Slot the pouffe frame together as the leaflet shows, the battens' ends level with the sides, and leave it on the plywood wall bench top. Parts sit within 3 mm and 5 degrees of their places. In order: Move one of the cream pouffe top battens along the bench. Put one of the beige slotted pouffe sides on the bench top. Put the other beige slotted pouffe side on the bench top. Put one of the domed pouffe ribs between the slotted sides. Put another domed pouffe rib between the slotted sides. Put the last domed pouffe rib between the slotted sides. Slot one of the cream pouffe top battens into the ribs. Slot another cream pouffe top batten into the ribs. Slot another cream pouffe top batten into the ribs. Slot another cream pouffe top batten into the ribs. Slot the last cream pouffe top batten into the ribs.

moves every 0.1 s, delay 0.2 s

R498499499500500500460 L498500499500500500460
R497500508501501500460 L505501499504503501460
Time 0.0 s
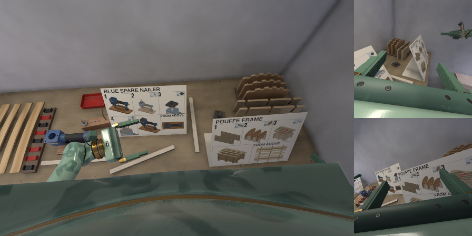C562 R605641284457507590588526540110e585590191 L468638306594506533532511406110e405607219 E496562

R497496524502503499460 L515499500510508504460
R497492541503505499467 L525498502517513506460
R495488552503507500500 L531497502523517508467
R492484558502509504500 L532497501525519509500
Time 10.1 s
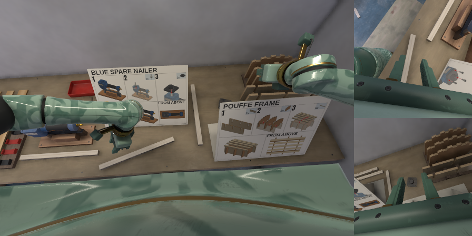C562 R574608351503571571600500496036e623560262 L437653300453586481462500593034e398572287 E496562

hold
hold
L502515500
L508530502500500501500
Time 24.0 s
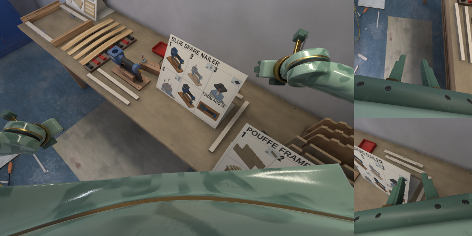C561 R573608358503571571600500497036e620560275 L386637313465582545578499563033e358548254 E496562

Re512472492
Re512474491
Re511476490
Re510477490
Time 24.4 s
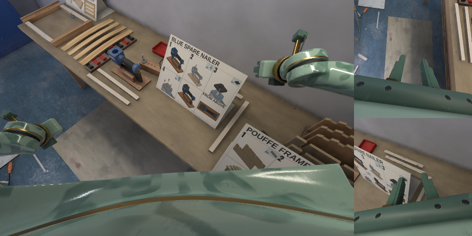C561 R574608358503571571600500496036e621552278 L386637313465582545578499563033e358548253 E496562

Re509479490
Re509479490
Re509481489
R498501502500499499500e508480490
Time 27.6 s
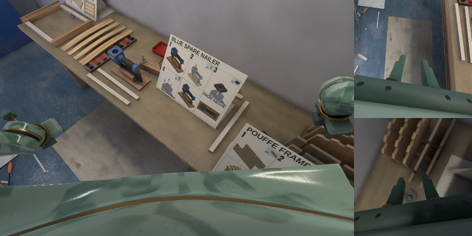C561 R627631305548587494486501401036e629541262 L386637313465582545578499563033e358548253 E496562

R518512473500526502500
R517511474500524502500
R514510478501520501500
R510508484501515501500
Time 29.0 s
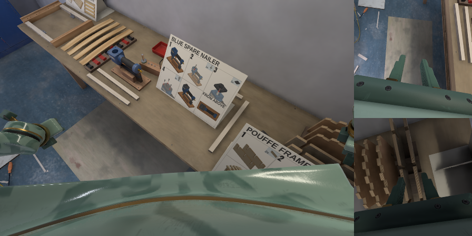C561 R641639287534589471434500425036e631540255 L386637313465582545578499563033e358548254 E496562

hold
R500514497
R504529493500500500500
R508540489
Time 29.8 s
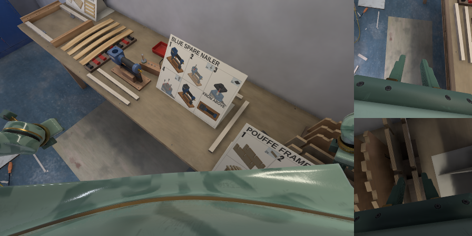C561 R645659283534589470434500425036e628548264 L386637313465582545578499563033e358548253 E496562

R497532500
R496525501
R496519500
R497510500
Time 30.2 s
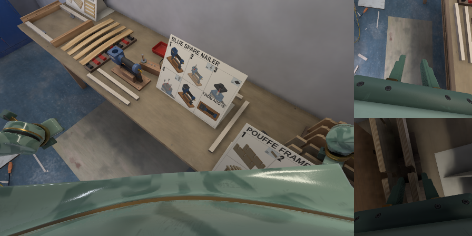C561 R646673282534589470434500425036e623557271 L386637313465582545578499563033e358548253 E496562

R497503500
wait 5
R498499499
hold
R497500500
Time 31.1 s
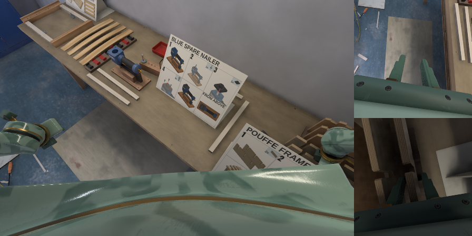C561 R646675282534589471434500425036e622559272 L386637313465582545578499563033e358548253 E496562

hold
hold
R497500500500500500464
hold
hold
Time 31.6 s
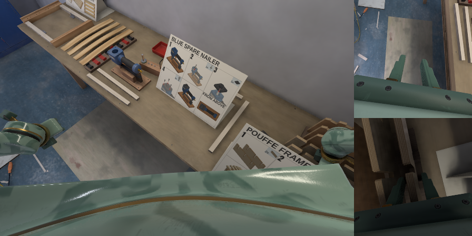C561 R646675282534589471434501425036e622559272 L386637313465582545578499563033e358548253 E496562

hold
hold
hold
R497487500
R498473500
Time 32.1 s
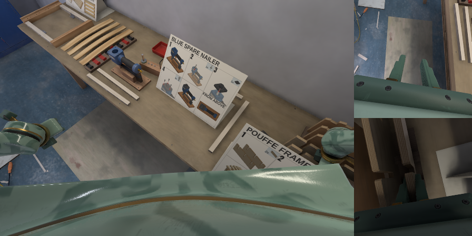C561 R646675282534589471434500425012e622559271 L386637313465582545578499563033e358548253 E496562

R498463500
R497459502500498500500
R492452509499494500500
R487445516499490500500
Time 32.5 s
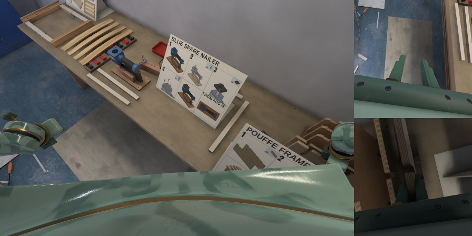C561 R646662282535590472435501424012e628549264 L386637313464582545578499563033e358548254 E496562

R481443523499486500500
R478446528499482500500
R474449533499479500500
R472452535499478500500
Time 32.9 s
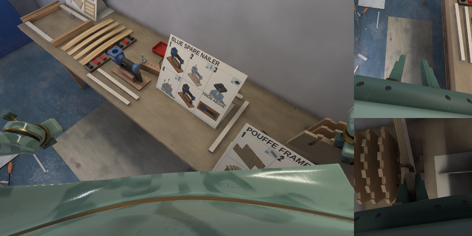C561 R640638291540589480452501412012e631540254 L386637313464582545578499563033e358548254 E496562

R469453538499477499500
R467455539499476499500
R463458540500474500500
R460460540500473501500
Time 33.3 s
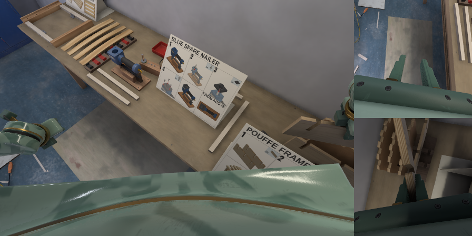C561 R629618305545589494485501401012e631538255 L386637313464582545578499563033e358548254 E496562

R456465538500474500500
R452470536499474500500
R447475533499474500500e497496514
R443479530500473500500e496494515
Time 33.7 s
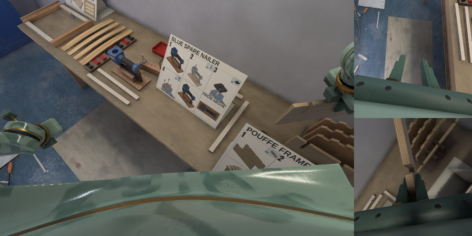C561 R612603320544589512524501403012e629539264 L386637313464582545578499563033e358548254 E496562

R439485526500473500500
R437491522500474500500
R435493519500473500500
R434496516501473500500
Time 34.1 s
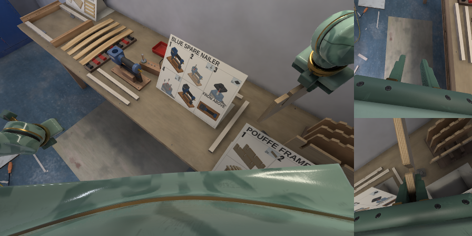C561 R588596331536589527560500420012e622538280 L386637313465582545578499563033e358548253 E496562

R434500513501474500500
R434503510500473500500
R434509508500473500500
R434515507501473501500e487513511
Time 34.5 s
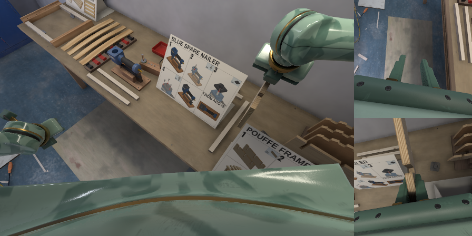C561 R561595336524589540586500450012e611540296 L386637313464582545578499563033e358548253 E496562

R436522506501474501500
R438527505500475501500
R441533504500475500500
R443537503500476501500
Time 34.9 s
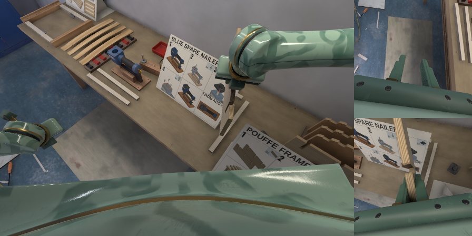C561 R535604339507588546599500486012e597547307 L386637313464582545578499563033e358548253 E496562

R446540502500477501500
R448542502500478501500
R450545502500479501500
R452547502500479500500
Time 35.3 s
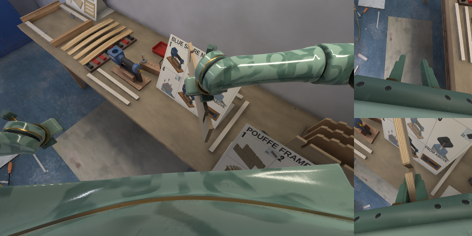C561 R512619339491589545598500521012e582559311 L386637313464582545578499563033e358548253 E496562

R454548502500480500500
R454549502500480501500
R455550501500480501500
R457550501500481500500
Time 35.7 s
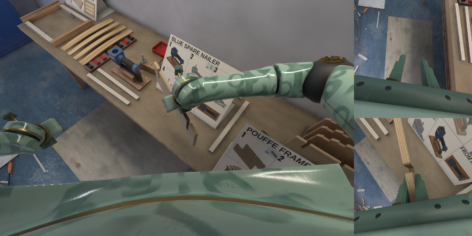C561 R492639339478589540587500549012e567570311 L386637313464582545578499563033e358548253 E496562

R459550501500482500500
R463547501500484500500
R472538502501488500500
R482528502501492500500
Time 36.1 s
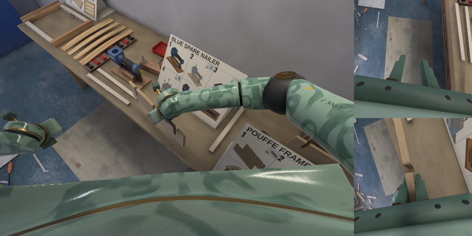C561 R475658339468589532571500571012e550577308 L386637313464582545578499563033e358548253 E496562

R491517502500496500500
hold
hold
hold
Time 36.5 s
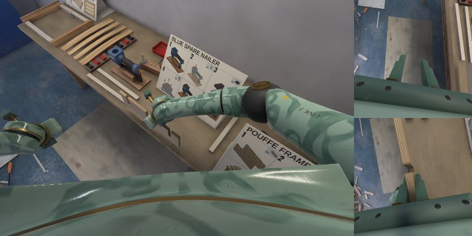C561 R470665339466589530565500576012e543580306 L386637313465582545578499563033e358548253 E496562

hold
hold
R499504504
R499506504
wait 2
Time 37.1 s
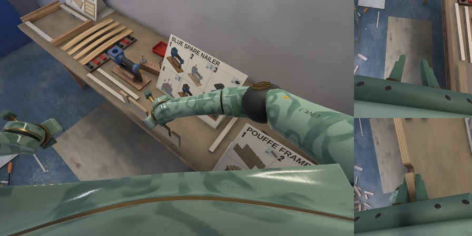C561 R470665339466589530565500576012e543580306 L386637313465582545578499563033e358548253 E496562

hold
R498516503
R498529504
R498531503
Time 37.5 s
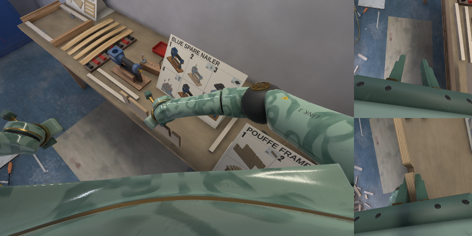C561 R470667339465589530566500576012e542581305 L386637313465582545578499563033e358548253 E496562

R498524503
R498519504
R498516504
R498511504
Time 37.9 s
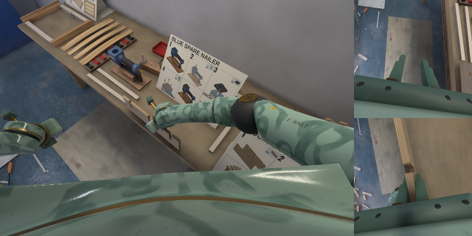C561 R470677339465589530566500576012e536585300 L386637313465582545578499563033e358548253 E496562

hold
hold
hold
R497507504
R497509504
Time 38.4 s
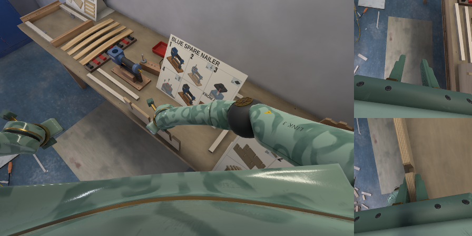C561 R470678339466589530566500576012e535585299 L386637313465582545578499563033e358548253 E496562

hold
hold
hold
R497505505
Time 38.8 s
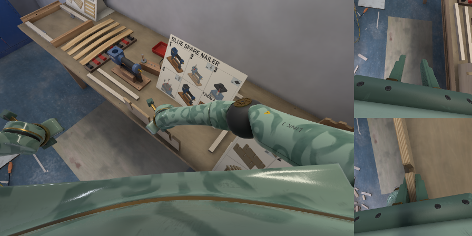C561 R470678339466589530566500576012e534585299 L386637313465582545578499563033e358548254 E496562

hold
hold
hold
hold
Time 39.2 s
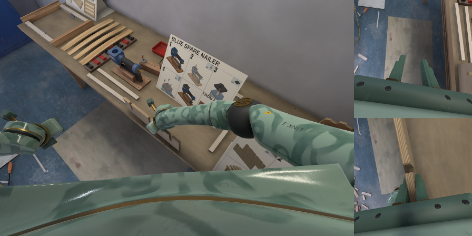C561 R470678339466589530566500575012e534585299 L386637313465582545578499563033e358548253 E496562

hold
hold
hold
hold
R497505504500500500524
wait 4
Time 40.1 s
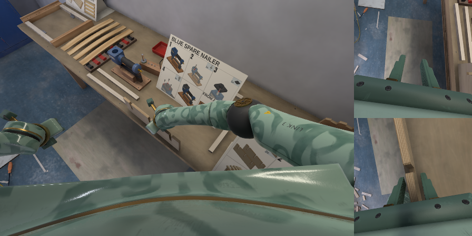C561 R470678339465589530566500575036e535585299 L386637313465582545578499563033e358548253 E496562

hold
R498504504
R498496503500499499500
R499485503
R501468503499502499500
R506455503499505499500
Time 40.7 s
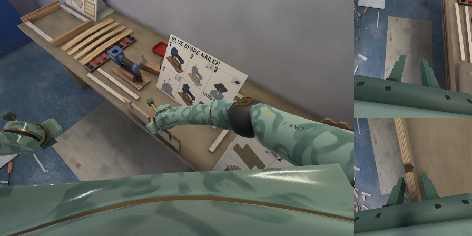C561 R470676339466589530565500576036e538584301 L386637313465582545578499563033e358548253 E496562

R516455504500511500500
R527464505500518500500
R539473505499523500500
R547477504499525500500
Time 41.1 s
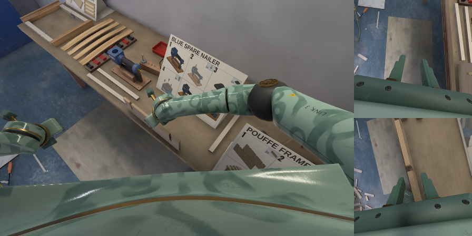C561 R476658339469589534573499568036e552577308 L386637313465582545578499563033e358548253 E496562

R552481503499526500500
R555483502499526499500
R558484500499527499500
R559485499499527499500
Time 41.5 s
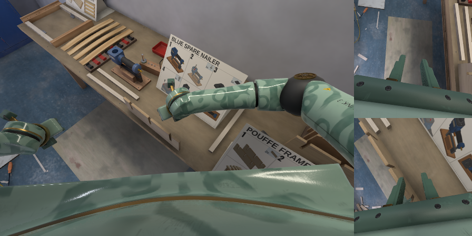C561 R496647340482589542593501538036e570575308 L386637313465582545578499563033e358548253 E496562

R560486498499527499500
R561488496498527499500
R561489495498527499500
R560490494499527499500
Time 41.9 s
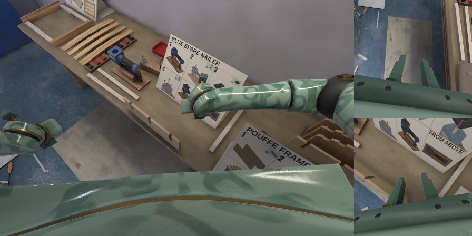C561 R522640339499589545600501500036e587572303 L386637313465582545578499563033e358548253 E496562

R557491493499527499500
R555492491499526499500
R554493490499526499500
R553494489499527499500
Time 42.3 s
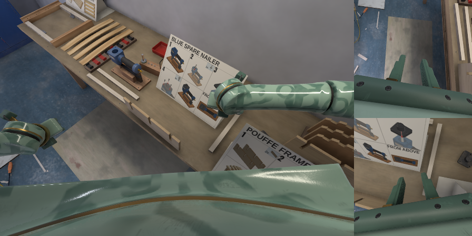C561 R546634335515590541593501463036e602567296 L386637313465582545578499563033e358548253 E496562

R551495489499527499500
R550496488499527499500
R549496486500527499500
R548496485500527499500
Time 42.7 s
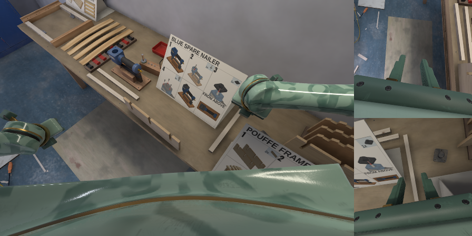C561 R569631330529590532573501431036e612561287 L386637313465582545578499563033e358548253 E496562

R547497484499527499500
R546497484499527500500
R545496483500527499500
R544496482499527499500
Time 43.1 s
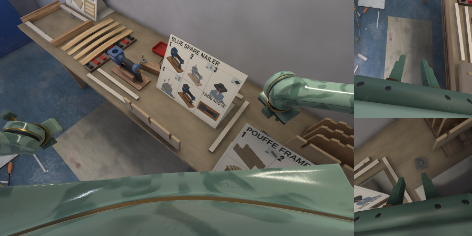C561 R590629323540590519541501409036e621555278 L386637313465582545578499563033e358548253 E496562

R544496481499526499500
R544495482500526500500
R544495481500526500500
R543495480499526500500
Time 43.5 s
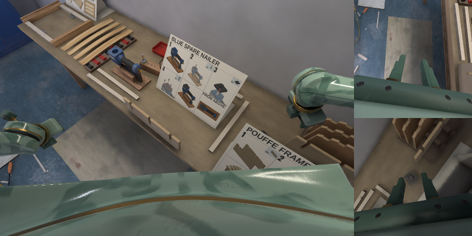C561 R610627315544590502504501400036e627548268 L386637313465582545578499563033e358548253 E496562

R543495480499526499500
R543495480499526499500
R541495480499526500500
R538495481499524500500
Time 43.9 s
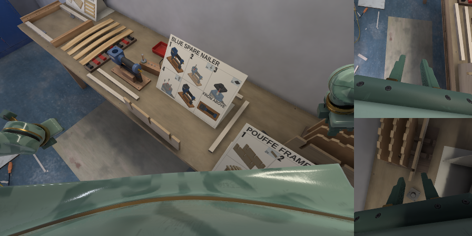C561 R629625306542590486467501406036e630541259 L386637313465582545578499563033e358548253 E496562

R529496486500519500500
R520497490500513500500
R509498495500507500500
hold
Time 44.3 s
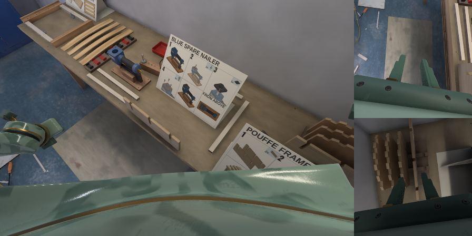C561 R645623299535590473439501421036e631537254 L386637313465582545578499563033e358548254 E496562

hold
R497501502
hold
R497505502e501502496 L498508502e501510498
R497513501e501509496 L498515502e500522494
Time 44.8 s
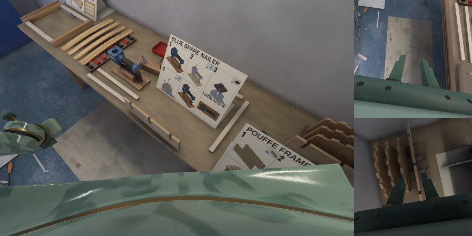C561 R647622298534590472436501423036e631537253 L386637313465582545578499563033e358548253 E496562

R497521501e501515497 L497524501e500531492
R497526501e500518498 L498528501e501534493
R497525502e500517499 L498528501e501531495
R496522502e500515498 L498524501e501528496
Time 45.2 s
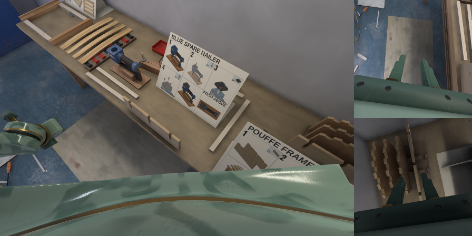C561 R647623297534590472436500423036e631538254 L386638312465582545578499563033e358553250 E496562

R497519501499501500500e501513497 L498522502e500526496
R497516501e501511497 L498519501e500525495
R497510501e501505496 L498512501e500520494
R497504502500500500500 Le500511496
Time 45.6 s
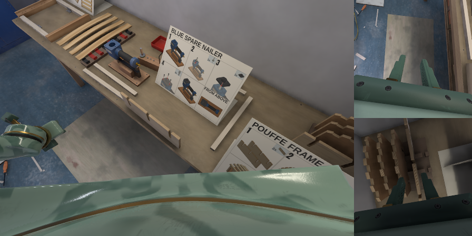C561 R647624296534590472436500423036e631537253 L386639311465582545578499563033e358555247 E496562

hold
L498503502
hold
hold
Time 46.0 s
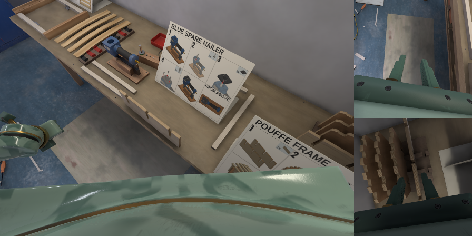C561 R647622296535590472436501423036e632535252 L386637311465582545578499563033e358554245 E496562

R496501501 E489498
E464493
E430486
E397479
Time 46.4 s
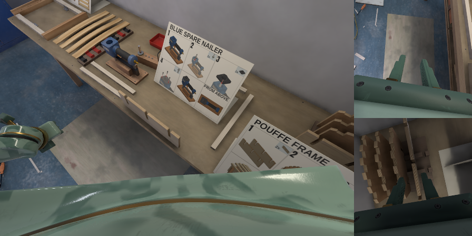C561 R644622302536590473439501421036e631535258 L383637306463582544575499566033e358554239 E494561

E374475
E366474
E374475
E399480
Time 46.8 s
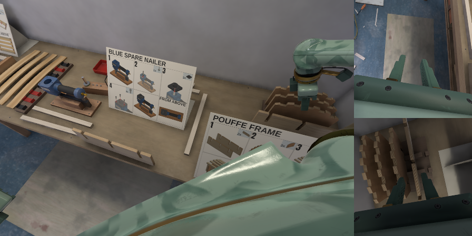C556 R597624358544590493482501402036e605536313 L363639243447582522537499593033e371556172 E467556

E434487
hold
hold
hold
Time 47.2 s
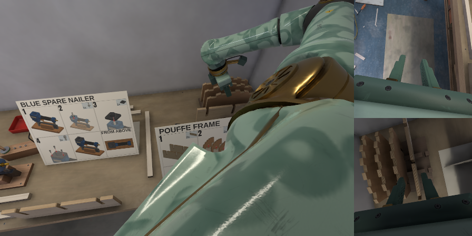C552 R547625383544590508517501402036e571538343 L368640194443582502502499600033e400557130 E446552

hold
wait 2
R499513500
R502527501
R504538500499501499500
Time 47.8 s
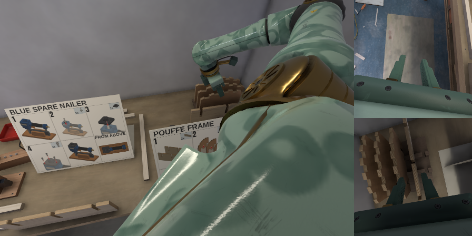C552 R545625384544590509519501402036e569539345 L368640192443582501501499600033e402557128 E446552

R505542501500501499500
R503541500
R501537499
R498533498
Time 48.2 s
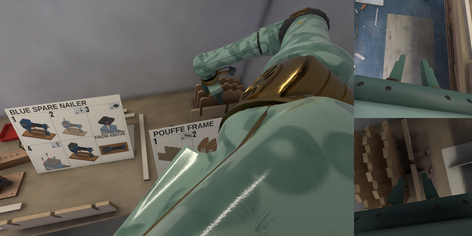C552 R548641385545589508518500402036e565548346 L368640191443582501501499600033e402557128 E446552

R497529498
R497523499
R498517499
R498510498
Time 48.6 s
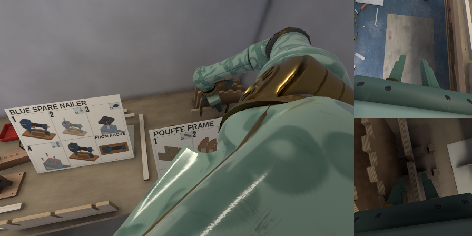C552 R548654385545589508518500402036e562557346 L368640191443582501501499600033e402557128 E446552

hold
hold
hold
hold
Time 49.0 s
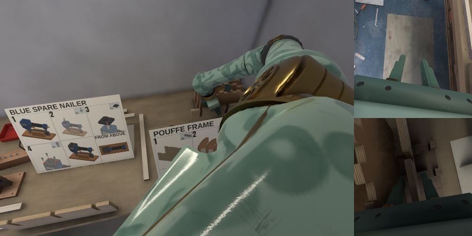C552 R548658385544589509518501402036e561559345 L368640191443582501501499600033e402557128 E446552

hold
R497499498
R497499497
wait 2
R497500499499500499464
hold
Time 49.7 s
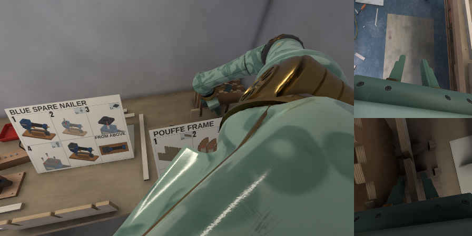C552 R548657385544589509518501402036e561558345 L368640191443582501501499600033e402557128 E446552

R498500498500500500500
hold
hold
hold
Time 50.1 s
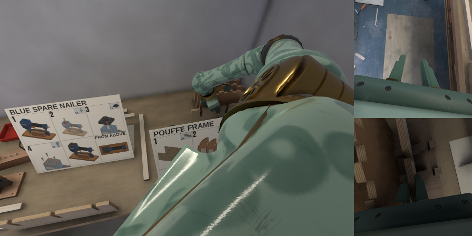C552 R548657385545589508518500402012e561558345 L368640191443582501501499600033e402557128 E446552

hold
R497500499e500497501
Re497495503
Re496493504
